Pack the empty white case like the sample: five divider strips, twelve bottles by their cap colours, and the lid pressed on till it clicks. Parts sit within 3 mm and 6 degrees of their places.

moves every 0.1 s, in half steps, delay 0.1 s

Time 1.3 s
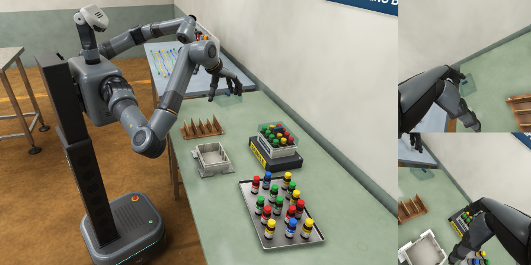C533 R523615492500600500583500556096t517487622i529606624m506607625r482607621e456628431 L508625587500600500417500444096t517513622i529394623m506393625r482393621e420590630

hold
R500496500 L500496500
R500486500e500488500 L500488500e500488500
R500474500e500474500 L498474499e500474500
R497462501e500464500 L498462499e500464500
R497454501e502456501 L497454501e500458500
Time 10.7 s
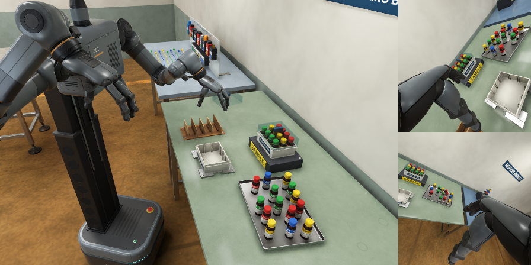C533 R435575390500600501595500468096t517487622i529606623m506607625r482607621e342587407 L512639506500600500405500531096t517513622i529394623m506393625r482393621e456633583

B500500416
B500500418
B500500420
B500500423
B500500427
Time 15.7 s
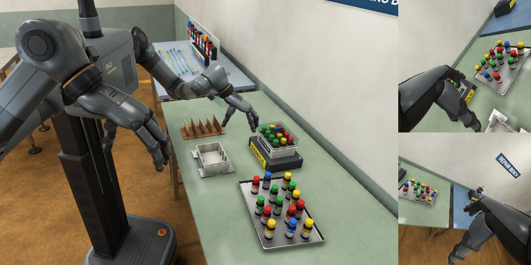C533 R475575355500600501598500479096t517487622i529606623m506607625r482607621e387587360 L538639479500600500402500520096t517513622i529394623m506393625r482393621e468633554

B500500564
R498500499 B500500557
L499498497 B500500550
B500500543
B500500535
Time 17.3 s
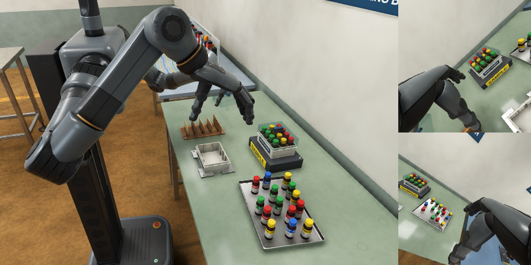C533 R510575383500600501600500508096t517487622i529606623m506607625r482607621e421587362 L534639520500600500400500490096t517513622i529394623m506393625r482393621e449633569

Lr504551488
Lr505561459
Lr503541448
Lr500514462
Lr500499486
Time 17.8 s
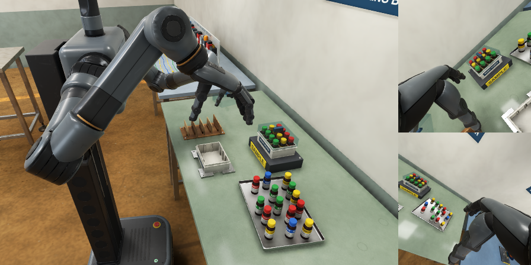C533 R510575383500600501600500508096t517487622i529606623m506607625r482607621e421587362 L534639520500600500400500490096t517513622i529394623m506393625r487460576e449633569

Lr500500495
L497502501t500497501i500502501m500503500
L491508507t500492502i499508501m500508500
L483514513500498500500t500488501i499511501m500512500
L477520517t500490501i499512500m500512500
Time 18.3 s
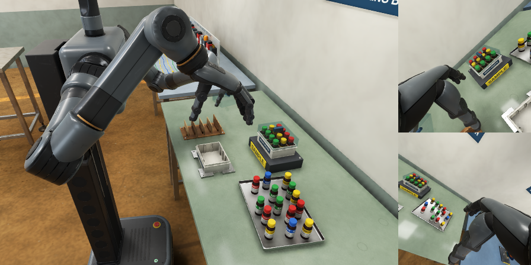C533 R510575383500600501600500508096t517487622i529606623m506607625r482607621e421587362 L533640521500600500401500490091t517507623i528400625m506399625r487460567e446634571

L474522520500498500500t500489500i499511500m500512500
L468526525500498500500t500489500i499512500m500512500
L465532528500496500500t500489500i499512500m500512500
L464534530t500489500i499512500m500512500
L462532529500498500500t500490500i499512500m500512500
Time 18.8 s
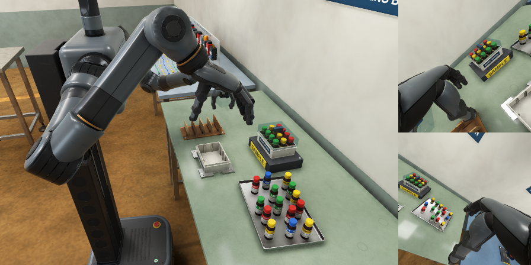C533 R510575383500600501600500508096t517487622i529606623m506607625r482607621e421587362 L525647527500600500401500487054t517490624i527420625m506418625r487460567e434637576

L462532529500496500500t500491500i499512500m500512500
L462534529t500491500i499506500m500505500
L464534530500496500500t500491500i500504500m500505500
L464532530t500492498i499506498m500506498r500500499
L464532530500496500500t500499500i500501500m500502500r500499500
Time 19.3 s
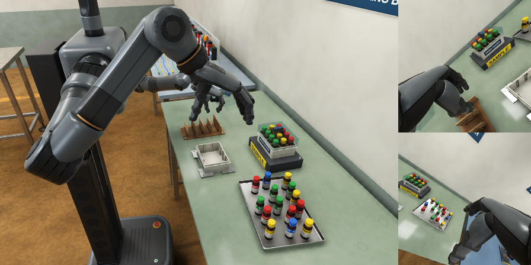C533 R510575383500600501600500508096t517487622i529606623m506607625r482607621e421587362 L515656535500600500401500484027t517476624i525433625m506432625r487460567e418637581

L462534529t500497499i500501500m500501500
L462534529499498502500t501486497i500505499m500505499r500500498
L462532529500496500500t500498500i500501500m500501500r500501500
L464532530t499504501i500497500m500498500r500500501e447484517
L465532528500496500500m500496501r500500501
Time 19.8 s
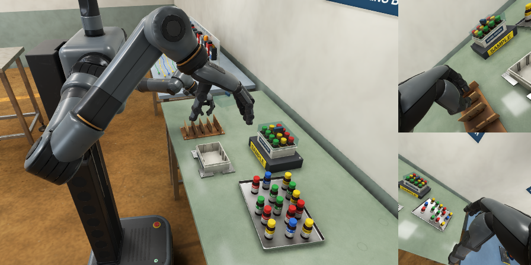C533 R510575383500600501600500508096t517487622i529606623m506607625r482607621e421587362 L505664542500600500402500482012t518466622i525438624m506437624r487460566e406635584

L465532528t500504501
L465532528500498500500
L468528525502498501500
L474522520
L479520516500498500500
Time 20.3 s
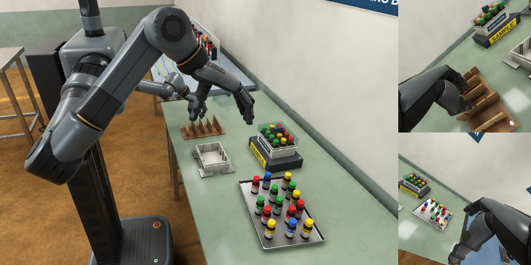C533 R510574383500600501600500508096t517487622i529606623m506607625r482607621e421587362 L496672550500600500402500479024t517474624i525433624m506433624r487460567e392631587

L483516513
L490510509500498500500
hold
L500500500
hold
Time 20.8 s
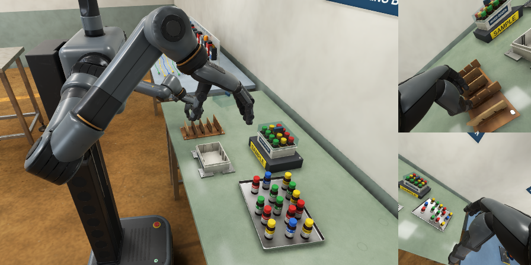C533 R510575383500600501600500508096t517487622i529606623m506607625r482607621e421587362 L493676553500600500402500478024t517474624i525433624m506433624r487460567e387629587

hold
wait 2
L498510499t500494500i500503501m500505500
L496520499
L496526501t500494500i500504500m500505500
L497526501t500495500i499506500m500505500
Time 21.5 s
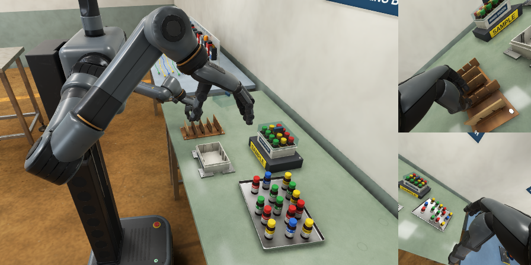C533 R510575383500600501600500508096t517487622i529606623m506607625r482607621e421587362 L492679553500600500402500478015t517468624i525436625m506438625r487460567e386629586

L498524499t500495500i499506500m500505500
L500520500t500495500i499506500m500505500
L500512500t500495500i499507500m500505500
L500506500t500495500i499506500m500505500
Lm500503500
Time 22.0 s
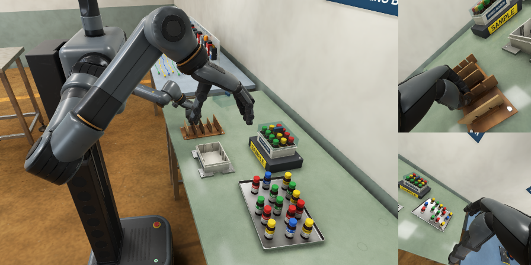C533 R510575383500600501600500508096t517487622i529606623m506607625r482607621e421587362 L492684553500600500402500478001t517462624i524444625m506444625r487460567e386630585

Lt500495498i500503499m500502499r500500499
L499500502t501489495i500504497m500503497r500500497
L499496502t502486495i500506497m500505497
L502476501t502487495r500500497
L502458494i499507498r500500497e510492514
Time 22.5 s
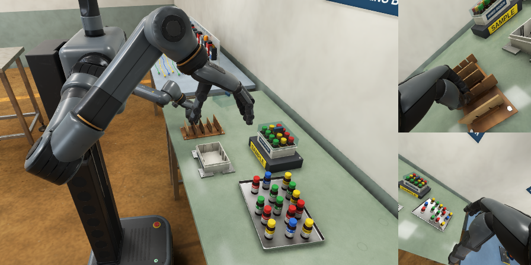C533 R510575383500600501600500508096t517487622i529606623m506607625r482607621e421587362 L492683553500600500402500478000t517460623i524445625m506445624r487460564e386630585

L512450470i499508497m500506497r500500497e528508504
L522456442r500500497
L532462422
L537468411499500502500r500499497
L538472410
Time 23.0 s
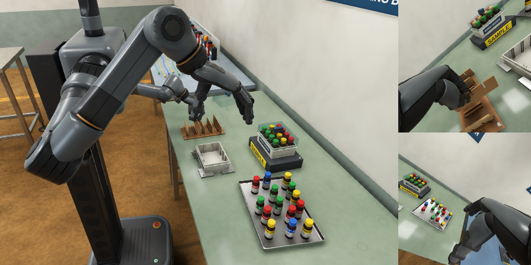C533 R510574383500600501600500508096t517487622i529606623m506607625r482607621e421587362 L497671540500600500402500478000t517460623i524445625m506446624r487460560e395634583

L536474411
L536474411498502499500r500499499
L536474411e576520446
L536482409e575512444
L538492410e569508437
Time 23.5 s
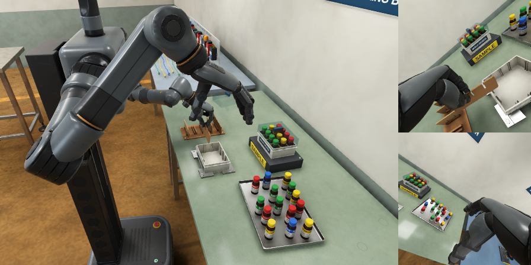C533 R509574383500600501600500508096t517487622i529606623m506607625r482607621e421587362 L507664515500600500402500478000t517460623i524445625m506446624r487458557e416643568

L537508411e560504438
L534520416e560498455
L526522433498500499500e556490479
L518520453e546486495
L510512478e525490500
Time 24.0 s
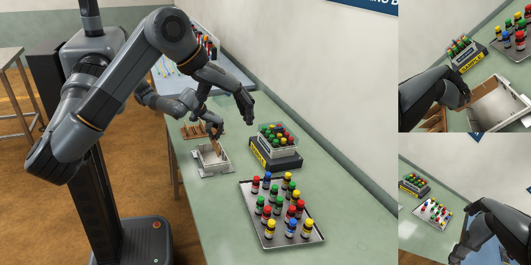C533 R510575382500600501600500508096t517487622i529606623m506607625r482607621e421587362 L515668493500600500402500478000t517460623i524445625m506446624r487458557e433644555

L501504496e508498503
hold
hold
hold
hold
hold
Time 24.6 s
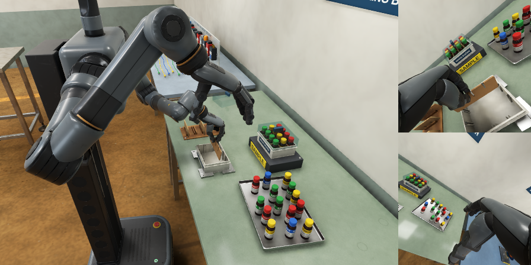C533 R510575383500600501600500508096t517487622i529606623m506607625r482607621e421587362 L516669492500600499402500478000t517460623i524445625m506446624r487458557e436642555

L499502502498500495500
L499504502494500492500
L499504502495502490500
L499504502495502490500
L499504502493502489500
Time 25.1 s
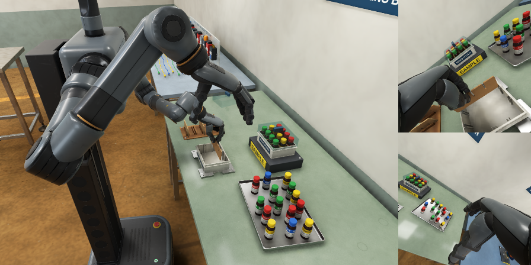C533 R510575383500600501600500508096t517487622i529606623m506607625r482607621e421587362 L516669492506600496402505479000t517460623i524445625m506446624r487458557e434643557

L500506500493502489500
L500514500
L499524502
L500536500
L500546500
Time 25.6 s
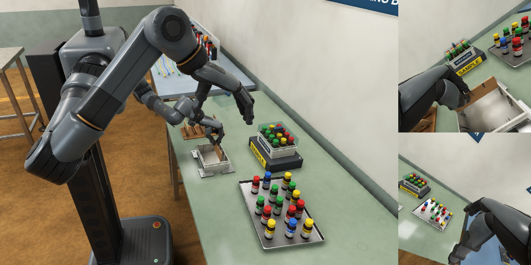C533 R510575383500600501600500508096t517487622i529606623m506607625r482607621e421587362 L516674492511599492403510480000t517460623i524445625m506446624r487458557e430643560

L500546500
L500540500
L500524500e501498504
hold
hold
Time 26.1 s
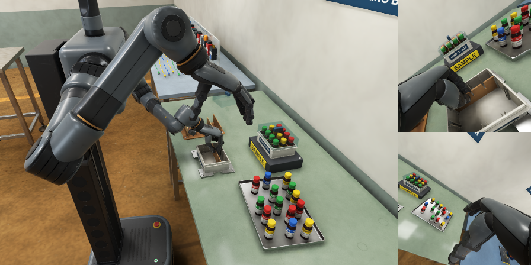C533 R510574383500600501600500508096t517487622i529606623m506607625r482607621e421587362 L516683492511599492403510480000t517460623i524445625m506446624r487458557e429644560

L499500502
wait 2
L500500500t501494499i500504499m500503499
L500502500t500499500i500501500m500501500
Lt500501500i500499500m500499500
L500502500t500501499i500498499m500498499
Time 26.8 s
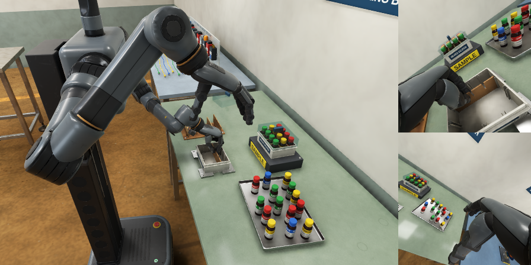C533 R510575383500600501600500508096t517487622i529606623m506607625r482607621e421587362 L516684492511599492403510480000t517461624i524445625m506445625r487458557e429643561

Lt500502499i500498499m500497499
L500496500t500503500i500497500m500497500
L500478500t500507500i501493500m500493500r500501503
L501460504m500494501r500501505
L502456530t500504500i500496500r500501505
